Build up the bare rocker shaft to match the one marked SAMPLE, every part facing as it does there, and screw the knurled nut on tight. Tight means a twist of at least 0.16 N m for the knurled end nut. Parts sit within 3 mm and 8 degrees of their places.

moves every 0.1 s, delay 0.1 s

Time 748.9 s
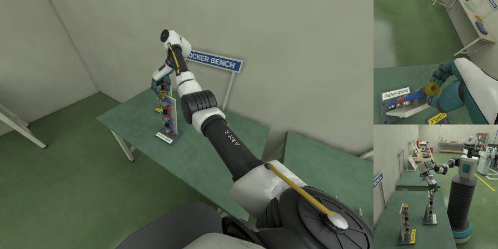C546 R471592396500600500403500475023t516527624i524567625m506565624r490543556l478542551e511565331 E474544

R499505499499500500500
R500503498
R500501498
R500501498
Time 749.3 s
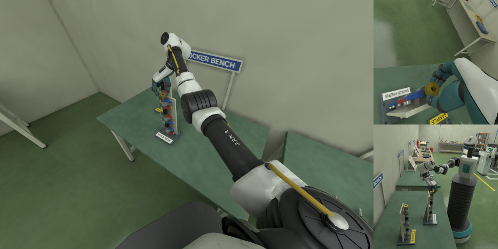C546 R471595396500600499403500475023t515528624i524567625m506565624r490543556l478542551e511565331 E474544

R500500497
hold
hold
R500499497500504500500
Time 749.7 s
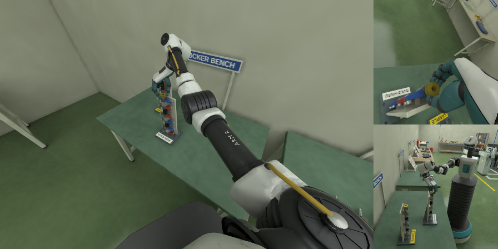C546 R471595396500600499403500475023t515528624i524567625m506565625r490543556l478542551e511565331 E474544

R500499497500509500500
R500499498500518500500
R500500498499526500500
R500500498499535500500
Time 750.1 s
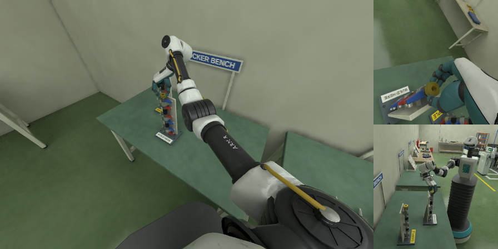C546 R471595396500600499400500493023t514528624i524567625m506565625r490543556l478542551e512573331 E474544

R500500498498542500500
R500500497498546501500
R500500497498547501500
R500500497499546501500
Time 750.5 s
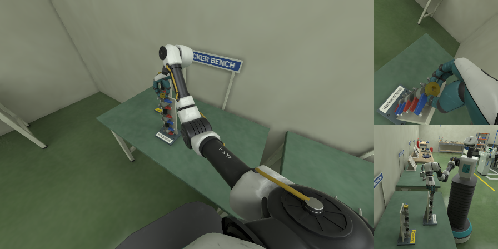C546 R471595396497600497418499557023t513528624i524567625m506566625r490543556l478542551e510592323 E474544

R500499497499546501500
R500499497499546501500
R500500497499547501500t505520494i497488497
R499500496499547501500
